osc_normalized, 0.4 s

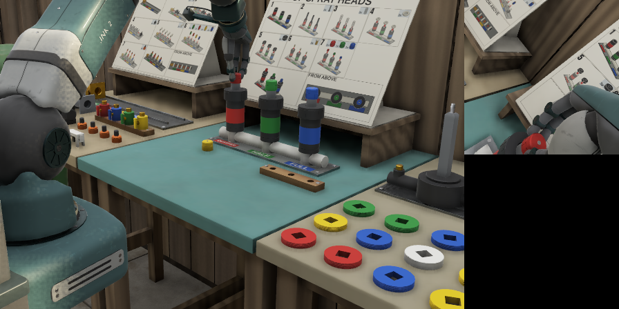R 768 166 172, 2 4 -100, 99 15 3, 16, tips 14 29 124, 25 57 125, 7 61 125. Base. Camera -337 -580 413, 78 53 -32, 57 -82 1

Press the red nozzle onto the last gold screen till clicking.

[0.006, 0.003, 0.045, 0.000, 0.000, 0.000, 0.99, 0.000, 0.000, 0.000, 0.000, 0.000, 0.000, 0.000, 0.000, 0.000, 0.000, 0.000, 0.000]
